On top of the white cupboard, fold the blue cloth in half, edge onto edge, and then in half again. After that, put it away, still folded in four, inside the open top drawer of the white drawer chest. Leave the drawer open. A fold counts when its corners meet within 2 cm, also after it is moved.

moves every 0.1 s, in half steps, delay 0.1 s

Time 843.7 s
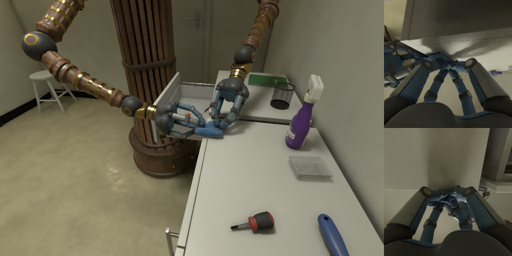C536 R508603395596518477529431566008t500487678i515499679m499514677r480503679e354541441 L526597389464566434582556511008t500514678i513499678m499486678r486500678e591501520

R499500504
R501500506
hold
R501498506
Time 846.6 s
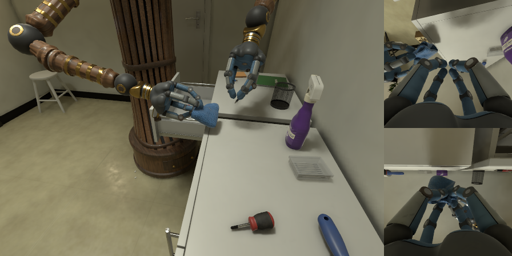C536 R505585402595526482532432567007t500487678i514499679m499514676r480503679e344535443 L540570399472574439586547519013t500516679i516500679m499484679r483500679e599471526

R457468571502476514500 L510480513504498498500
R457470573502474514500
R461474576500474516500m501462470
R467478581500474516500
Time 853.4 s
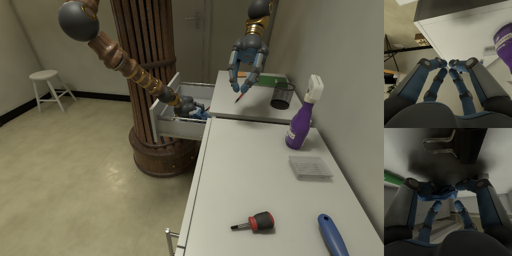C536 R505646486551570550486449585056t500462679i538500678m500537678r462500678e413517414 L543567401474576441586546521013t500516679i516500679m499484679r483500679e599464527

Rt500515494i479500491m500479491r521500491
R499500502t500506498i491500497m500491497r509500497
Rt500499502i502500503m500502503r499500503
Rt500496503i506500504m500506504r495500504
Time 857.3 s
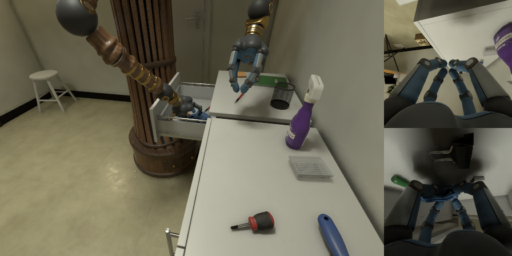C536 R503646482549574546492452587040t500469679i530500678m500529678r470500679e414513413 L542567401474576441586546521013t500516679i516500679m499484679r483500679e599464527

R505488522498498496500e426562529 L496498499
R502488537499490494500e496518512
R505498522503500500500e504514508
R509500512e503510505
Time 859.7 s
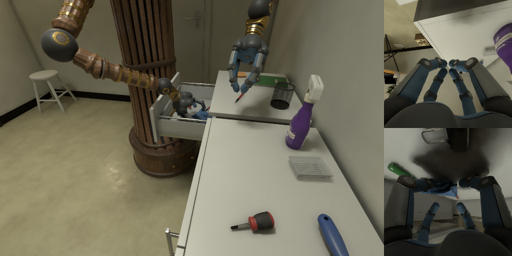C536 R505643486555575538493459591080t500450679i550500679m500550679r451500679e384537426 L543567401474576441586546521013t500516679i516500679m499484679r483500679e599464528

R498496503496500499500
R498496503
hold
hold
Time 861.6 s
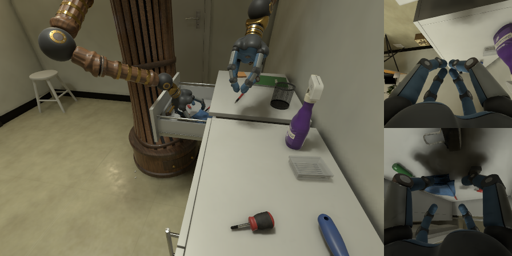C536 R502641485549579536496460592096t500443679i558500679m500558679r443500679e382536425 L543567401474576441586546521013t500516679i516500679m499484679r483500679e599464527

R500488503t500512500i488500500m500488500r512500500
R500486503502498501500t500512500i488500500m500488500r512500500
R502486504502496501500t500512500i488500500m500488500r512500500 L498500503
R503486502502496501500t500510500i488500500m500488500r511500500
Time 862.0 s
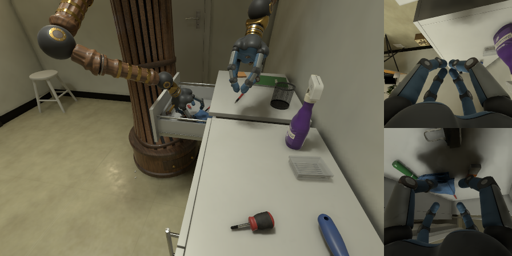C536 R502639486549579537495460591072t500455679i546500679m500547679r454500679e384533424 L543567401474576441586546521013t500516679i516500679m499484679r483500679e599464527

R502486504t500508497i488500496m500489496r512500496
R502486504502498501500t500501500i498500500m500499500r502500500
R502488504502496501500t500502500i496500499m500497499r503500499
R505488504t500512495i483500493m500483493r517500493
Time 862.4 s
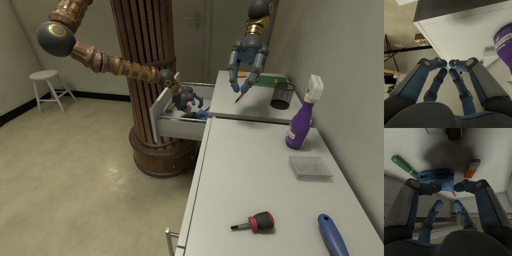C536 R503636486547579539493459591050t500465677i534500677m500535677r466500677e386531422 L543567401474576441586546521013t500516679i516500679m499484679r483500679e599464527

R506488505500496503500t500500501i500500501m500500501r500500501
R505490507500494503500t500502499i497500499m500497499r503500499
R508494509500490503500t500494503i509500504m500509504r491500504
R510496510500490503500i506500502e549476483
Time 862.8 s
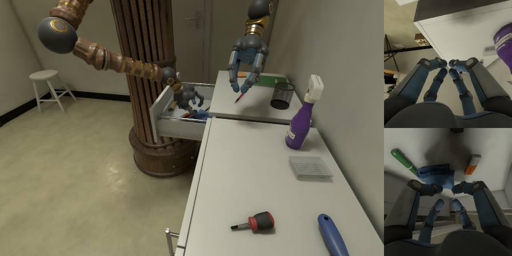C536 R504634487544580541491458590042t500469677i529500677m500530676r471500676e390527419 L543567401474576441586546521013t500516679i516500679m499484679r483500679e599464527

R511498509499492502500e546480487
R511498509499492502500e540484491
R508498509499492502500
R503498505
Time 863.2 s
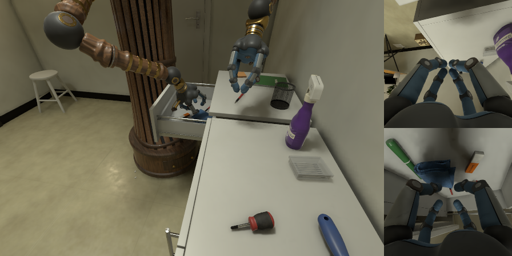C536 R506634489540580544485458590050t500466679i534500678m500535678r466500678e399523416 L543567401474576441586546521013t500516679i516500679m499484679r483500679e599464527

hold
hold
R498508503494498498500t500502500i498500500m500498500r502500500
R496516505487496494500t500505500i496500500m500496500r504500500
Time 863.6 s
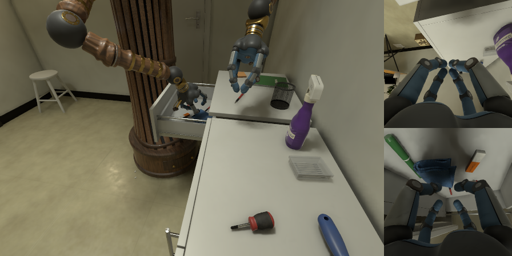C536 R507633489539581544484459590050t500466679i534500678m500535678r465500678e401523416 L543567401474576441586546521013t500516679i516500679m499484679r483500679e599464527

R498516506485494493500
R498516506485494493500t500504500i496500500m500496500r504500500e494522511
R496516505483494492500i496500500m500496500r504500500e492524514
R496516505483496492500t500502499i497500499m500497499r504500499e486528517
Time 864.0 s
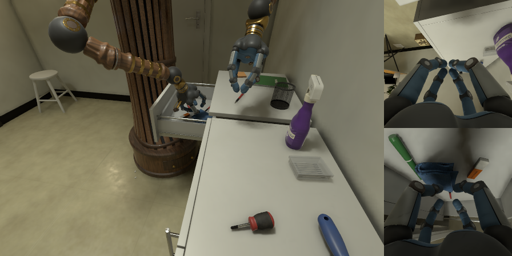C536 R507637489541583538478469592041t500471679i531500678m500531678r469500679e399528419 L543567401474576441586546521013t500516679i516500679m499484679r483500679e599464528

R498518503488496493500t500509496i488500494m500488494r512500494e489526517
R499522504491496495500t500501500i499500500m500499500r501500500e493524515
R499522502t500504499i493500498m500493498r506500498e500516510
R499518502t500507497i488500495m500489495r511500495e505510507
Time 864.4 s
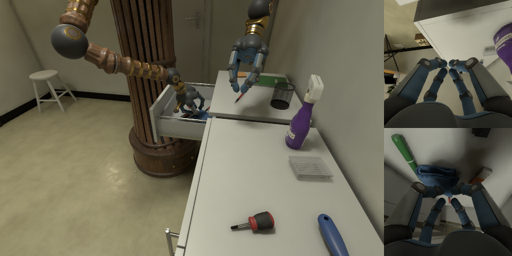C536 R507642490543585531473479594027t500477676i523500676m500523675r477500676e396534422 L543567401474576441586546521013t500516679i516500679m499484679r483500679e599464527

Rt500497501i504500502m500504502r496500502e504502501
Rt500493503
Rr490500505
R499500502
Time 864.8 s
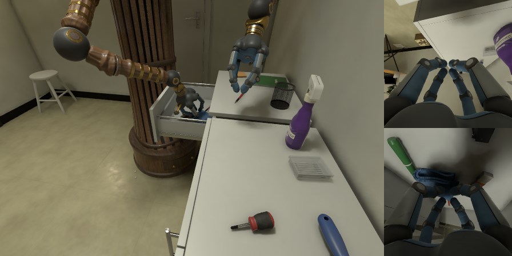C536 R507644490544585531473480594030t500475678i523500677m500524677r476500677e396535423 L543567401474576441586546521013t500516679i516500679m499484679r483500679e599464527

Rm500501501
hold
R500498500498500499500
R499500502497500495500
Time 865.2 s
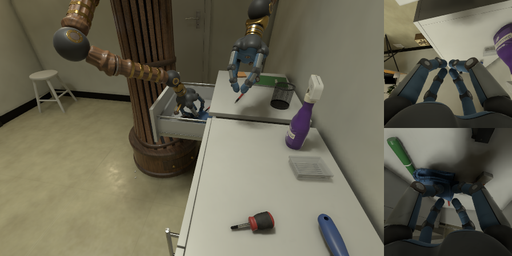C536 R507644490544585530473480594036t500472679i527500678m500528679r473500679e396535423 L543567401474576441586546521013t500516679i516500679m499484679r483500679e599464527

R498504503493500492500
R496504505493500492500
R498502503495500491500
R497502500
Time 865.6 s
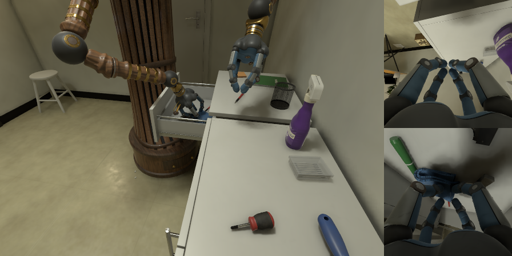C536 R506645490548583527472485595036t500472679i527500678m500528679r473500679e392539426 L543567401474576441586546521013t500516679i516500679m499484679r483500679e599464527

R497500500e488510509
R497500498e485510509
R495500496e488508509
R495498496e493502502
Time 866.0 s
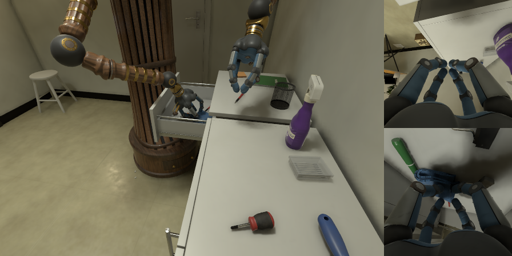C536 R506645489550583526472486595036t500472679i527500678m500528679r473500679e387542429 L543567401474576441586546521013t500516679i516500679m499484679r483500679e599464527

R496498499e500498497
R496500499e504496495
Re504494495
hold
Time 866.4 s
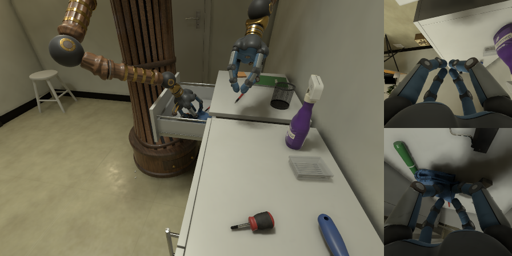C536 R505645488550583526472486595036t500472679i527500678m500528679r473500679e386542430 L543567401474576441586546521013t500516679i516500679m499484679r483500679e599464527

R499498502
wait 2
R499502502498500499500
hold
R499502502498500499500
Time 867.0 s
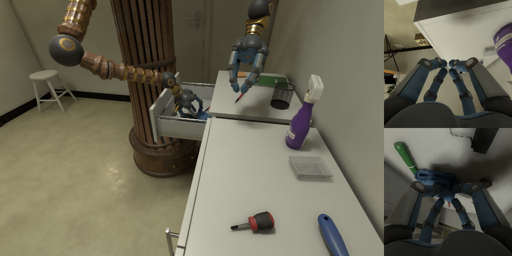C536 R505646488550583526472487595036t500472679i527500678m500528679r473500679e385542430 L543567401474576441586546521013t500516679i516500679m499484679r483500679e599464527

hold
hold
hold
Rt500508500
hold
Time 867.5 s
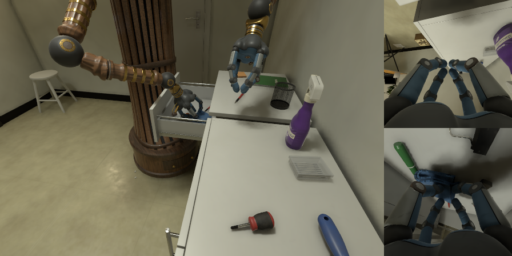C536 R505646488550583526472488595036t500472679i527500678m500528679r473500679e385543430 L543567401474576441586546521013t500516679i516500679m499484679r483500679e599464527

hold
hold
hold
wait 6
R499494502
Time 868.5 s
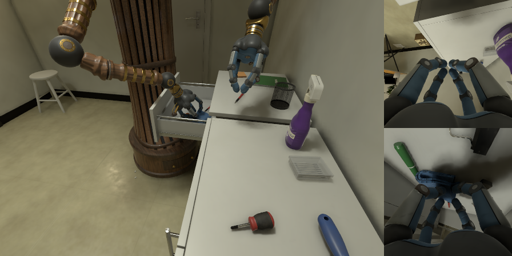C536 R505646488550583526472488595029t500480679i527500678m500528679r473500679e385543430 L543567401474576441586546521013t500516679i516500679m499484679r483500679e599464527

R499490502
R500486500502500501500
R500486500502500504500
R500490500502500504500
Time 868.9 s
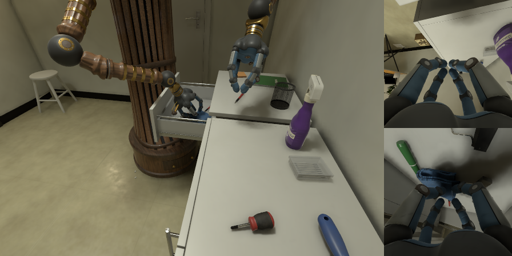C536 R505644488550583526472487595028t500480679i527500678m500528679r473500679e385542430 L543567401474576441586546521013t500516679i516500679m499484679r483500679e599464527

R500496503
hold
hold
hold
R503494500502500504500t500492500
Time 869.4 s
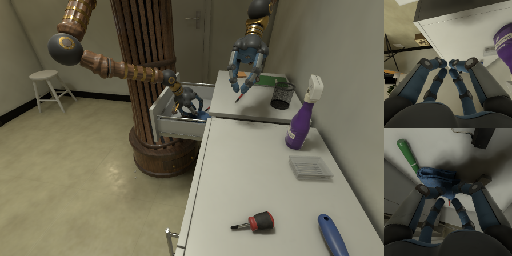C536 R505643488548583527472486595028t500480679i527500678m500528679r473500679e386541429 L543567401474576441586546521013t500516679i516500679m499484679r483500679e599464527

R506488499505500507500t500487500i506500501m500505500r495500500
R507490501505500507500
R506494502505500507500
Rr498500500
